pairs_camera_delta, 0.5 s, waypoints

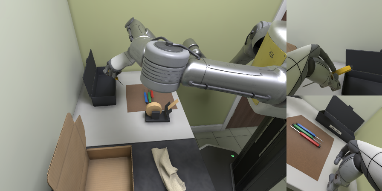R 144 -134 1107, -15 76 63, -99 -7 -15, 16, tips 16 28 123, 18 74 124, 7 47 80, -11 43 71. L -147 -104 811, -34 45 82, 77 -37 52, 0, tips 18 -40 123, 19 -63 123, 7 -48 68, -11 -46 60. Base. Camera 1464, 1 -76 -65

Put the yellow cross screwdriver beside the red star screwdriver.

R: position x=+0 y=+0 z=+0 grip=+1 thumb thumb_x=+0 thumb_y=+0 thumb_z=+0 middle middle_x=+0 middle_y=+1 middle_z=-1 ring ring_x=+0 ring_y=+1 ring_z=+0 | L: position x=+167 y=-52 z=+68 rotation rx=-2.8 ry=+10.6 rz=+11.2 thumb thumb_x=+1 thumb_y=-10 thumb_z=-3 index index_x=+2 index_y=+8 index_z=-4 middle middle_x=+0 middle_y=+0 middle_z=+1 ring ring_x=+0 ring_y=+0 ring_z=+1 | base forward=+0 left=+0 turn_left=+0.0
